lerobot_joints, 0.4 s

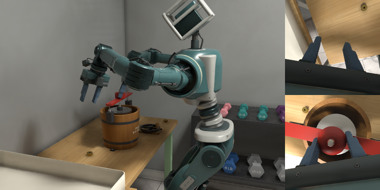R joints 94 18 -84 113 -105 87 72, 410 29 275, 34 17 -93, 40 -92 -2, 53. L joints 135 78 -118 123 -91 90 8, 407 360 328, 32 12 -94, -52 -81 -28, 47. Torso joints 363. Base. Camera -225 1429 634, 33 -91 -23, -94 -34 -1
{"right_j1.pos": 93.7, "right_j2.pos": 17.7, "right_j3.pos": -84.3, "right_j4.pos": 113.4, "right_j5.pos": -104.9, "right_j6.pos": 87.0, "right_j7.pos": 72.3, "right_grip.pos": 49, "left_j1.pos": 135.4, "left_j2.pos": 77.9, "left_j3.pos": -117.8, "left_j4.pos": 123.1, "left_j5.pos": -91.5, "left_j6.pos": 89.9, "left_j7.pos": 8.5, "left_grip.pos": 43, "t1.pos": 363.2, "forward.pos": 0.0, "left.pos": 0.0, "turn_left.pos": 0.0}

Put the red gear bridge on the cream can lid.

{"right_j1.pos": 92.4, "right_j2.pos": 17.9, "right_j3.pos": -85.5, "right_j4.pos": 113.6, "right_j5.pos": -107.0, "right_j6.pos": 85.9, "right_j7.pos": 72.6, "right_grip.pos": 40, "left_j1.pos": 135.4, "left_j2.pos": 78.0, "left_j3.pos": -117.9, "left_j4.pos": 123.2, "left_j5.pos": -91.5, "left_j6.pos": 90.0, "left_j7.pos": 8.5, "left_grip.pos": 43, "t1.pos": 363.4, "forward.pos": 0.0, "left.pos": 0.0, "turn_left.pos": 0.0}
